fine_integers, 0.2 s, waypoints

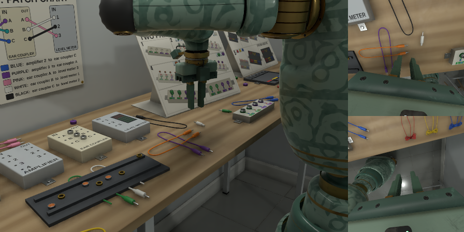R 308 -415 193, 1 1 -100, 26 -97 -1, 25. L 348 230 95, 0 0 -100, -14 -99 0, 22. Base. Camera -367 832 405, 76 -55 -35, -59 -81 0
30795,-41458,19281,-31011,-4080,-153,2460,34796,22999,9519,31311,-2148,-49,2213,0,0,0

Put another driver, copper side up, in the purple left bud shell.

30800,-41438,19325,-31027,-4082,-143,2460,32249,33033,9411,31246,-3814,-142,2213,20,-23,-3
